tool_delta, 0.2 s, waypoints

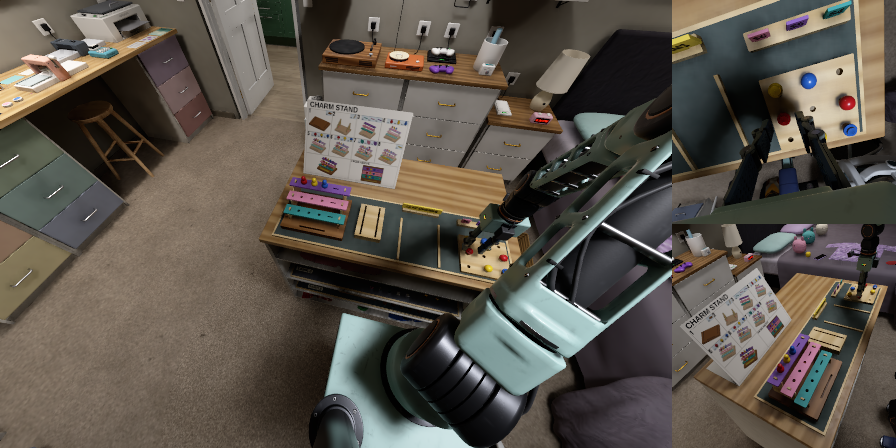R 462 661 356, -1 100 0, 97 1 -24, 40. Base. Camera 731, 0 83 56, 100 0 0

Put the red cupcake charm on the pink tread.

R500500514499500500500 B500500500
